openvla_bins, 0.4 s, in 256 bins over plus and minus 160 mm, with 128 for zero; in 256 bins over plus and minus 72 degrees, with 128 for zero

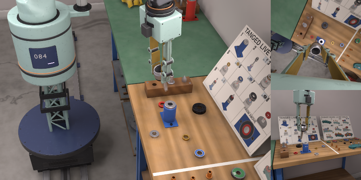R 87 -64 1225, 5 74 67, 51 56 -66, 49. Camera 940, 0 -77 -63

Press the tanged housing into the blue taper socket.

155 138 121 114 111 141 55
